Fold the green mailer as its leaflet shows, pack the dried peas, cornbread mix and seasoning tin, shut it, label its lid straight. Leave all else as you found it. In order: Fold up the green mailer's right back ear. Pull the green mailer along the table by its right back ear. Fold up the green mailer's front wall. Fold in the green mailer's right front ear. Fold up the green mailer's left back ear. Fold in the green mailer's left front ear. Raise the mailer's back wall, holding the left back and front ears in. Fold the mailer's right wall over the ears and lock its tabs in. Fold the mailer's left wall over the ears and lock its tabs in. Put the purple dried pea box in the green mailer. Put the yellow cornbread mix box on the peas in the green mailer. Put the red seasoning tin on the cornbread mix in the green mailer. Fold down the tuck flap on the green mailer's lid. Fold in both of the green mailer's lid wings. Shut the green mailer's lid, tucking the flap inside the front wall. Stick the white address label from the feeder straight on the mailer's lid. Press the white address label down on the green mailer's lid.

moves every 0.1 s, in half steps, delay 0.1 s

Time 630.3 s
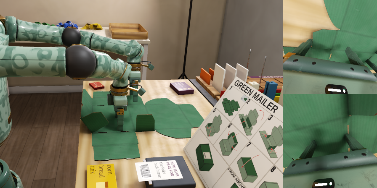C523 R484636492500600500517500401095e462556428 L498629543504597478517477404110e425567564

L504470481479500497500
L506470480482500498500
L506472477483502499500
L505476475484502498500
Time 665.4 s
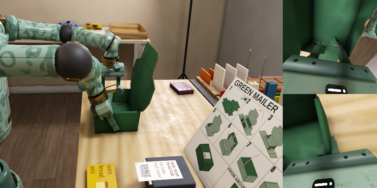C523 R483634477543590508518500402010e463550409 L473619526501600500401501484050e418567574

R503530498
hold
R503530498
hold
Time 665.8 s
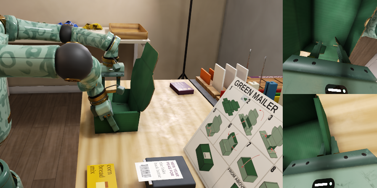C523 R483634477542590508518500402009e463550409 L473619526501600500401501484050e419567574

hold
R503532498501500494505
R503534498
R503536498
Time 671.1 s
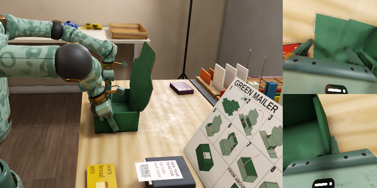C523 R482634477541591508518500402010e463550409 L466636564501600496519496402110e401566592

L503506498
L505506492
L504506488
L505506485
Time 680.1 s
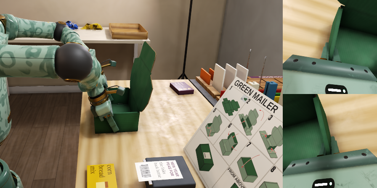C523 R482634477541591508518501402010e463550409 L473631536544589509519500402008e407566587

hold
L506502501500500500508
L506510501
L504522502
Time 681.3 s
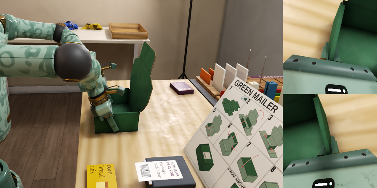C523 R482634477541591508517501402010e463550409 L473634536543590508519500402009e406568587

hold
L505534504
hold
hold
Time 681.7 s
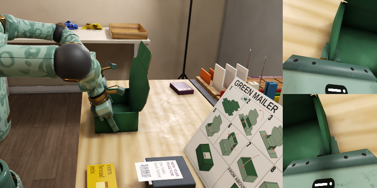C523 R482634477541591508517501402010e463551409 L473634536543590508519500402009e406568587

hold
L507534503501500497509
hold
hold
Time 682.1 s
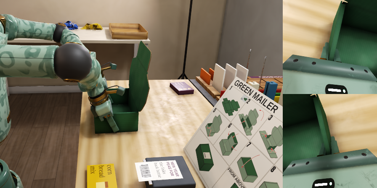C523 R482634477541591508517501402010e463551409 L473634536543590508519500402009e407568587

hold
L507536503
hold
hold
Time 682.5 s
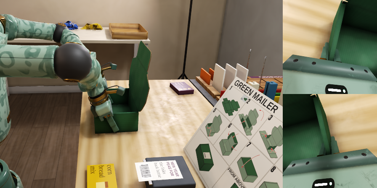C523 R482634477541591508517501402010e463551409 L473634536542591508519500402010e407568587

L508534505
hold
hold
R506520498499498491490 L508520502501500494490
R508504497500498493510 L508506502501500494510
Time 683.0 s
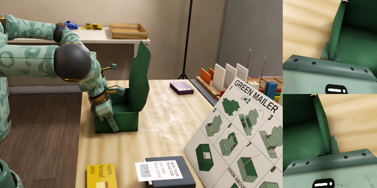C523 R482634477541591508518500402009e463550409 L472634536541591508519500402009e407568587

R509490499502496492506 L509492499501500494506
R507474500502496492516 L506476498501500494511
R494448499500498500500 L495448496500500500500
R483424496498500508504 L482426498498500508504
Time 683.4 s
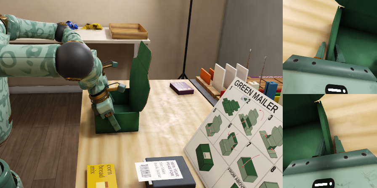C523 R483628477542590509519500402030e463546407 L473628535542590508519500402030e407565587

R479416497498500511500 L479418497499500513500
R478422492497498514503 L479422501498504516503
R478434474495490518500 L479436523499516520500
R477450450493480519500 L479454552502530525512
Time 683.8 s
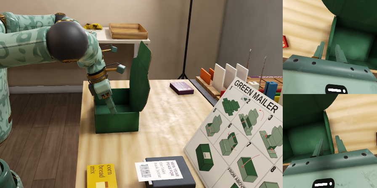C523 R479611474533594508522500403036e460535401 L469612537532595505514501401036e405554590

R478468421494468516500 L479478582504544528500
R477486398494458513504 L482498605506556527522
R478494388494456513500 L483504613506560527500
R478494388493456514500 L483504613506558525522
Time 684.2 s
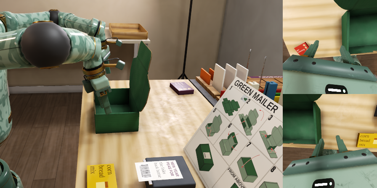C523 R475606454521597511549500413040e453536377 L465609558514599499475503403070e396554597

R478494388491454513500 L487504616506552520500
R476494389493454512505 L489502616504542517517
R475492388494456513500 L494500616503532512500
R478492388494456513505 L501500616504522509500
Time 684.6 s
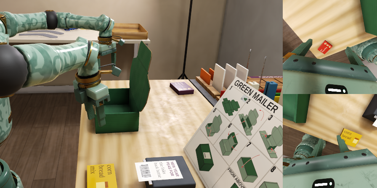C523 R470603430508599512575501434045e438542356 L462609584501600499444500417109e391555599

R478492388493456512500 L504500617503512505500
R479494394493458512500 L506500613503506501500
R485496433494474509500 L507498603
L507498588502502499500
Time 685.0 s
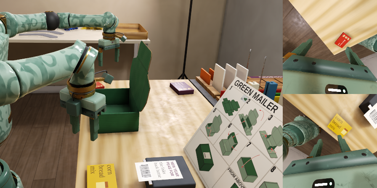C523 R466602410499600509590505457050e425547345 L463608608499600499439499421109e392556599

R499502498498498501500 L505500563
L504500540
L502498518
R499500498
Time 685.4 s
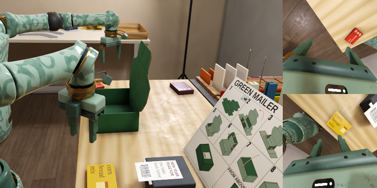C523 R466602410498600509590505458050e425547345 L464608618499600499438499421109e395556597

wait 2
L500500500
hold
R497498499
hold
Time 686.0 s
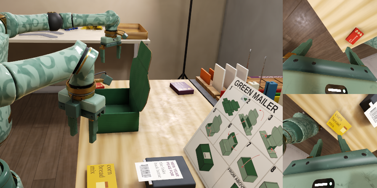C523 R466602409498600508590505457050e425547345 L464608618500600500439500421109e395556597

hold
hold
B501503498
B504510489
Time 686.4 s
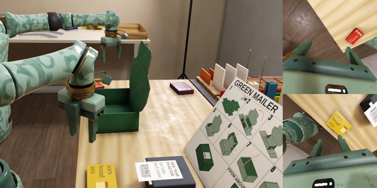C523 R466602409498600509590505457050e424547346 L464608618500600500438500421109e395556597

B508519475
B512529461
B517538450
B520545441
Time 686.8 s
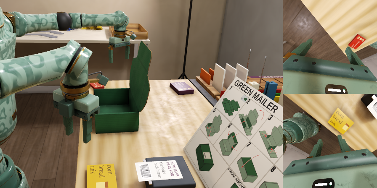C523 R461602410499600509585505448050e413547351 L482608617500600500430500428109e411556604

B523550434
B525553429
B526556426
B527556426
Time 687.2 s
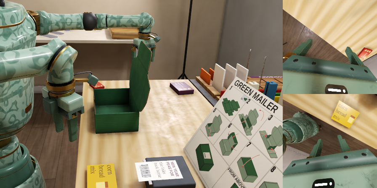C523 R453602412501600509572505431050e393547365 L517608610500600500417500445109e445556613

B526554428
B523550433
B520545440
B517538450
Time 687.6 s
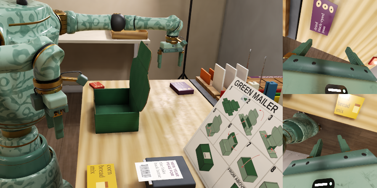C523 R445602416503600508556505417050e377547381 L549609596499600500407499463109e479556613

B513530461
B509521473
B505511486
hold
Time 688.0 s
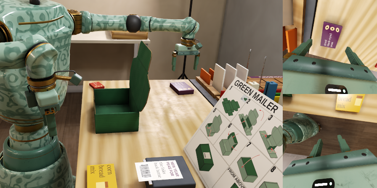C523 R443602418503600508549505413050e371547390 L562609589499600500404499472109e493556612

hold
hold
hold
L498504501
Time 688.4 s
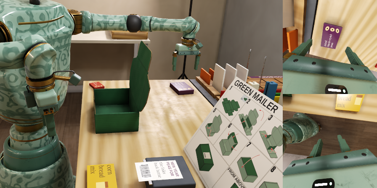C523 R442602418503600508549505413050e371547390 L561609589500600500404500471109e493556612

L497528502
L493556504500498500500
L493572507500496500500
L493574507
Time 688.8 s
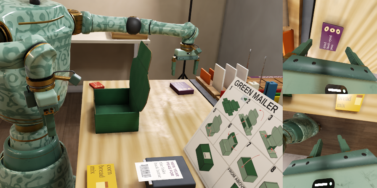C523 R442602418503600508549505413050e371547390 L560619589499600500405500470109e492561613

L493566504499498498500
L495558503499498498500
L497550502
L498542501500500500485
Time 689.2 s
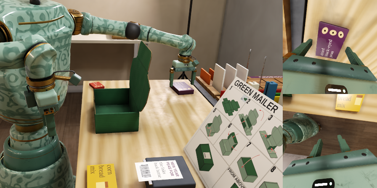C523 R442602418503600508549505413050e371547390 L560633590500600500405500469109e492567613

L499524498
L498508501500500500482
L498500501
hold
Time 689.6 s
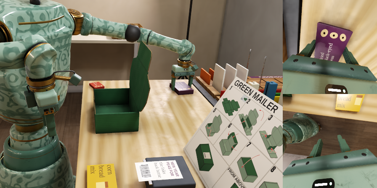C523 R442602418503600508549505413050e371547390 L559636590500600500405500469084e492569612

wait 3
L500496500
L500480500
L500460500
L498452501
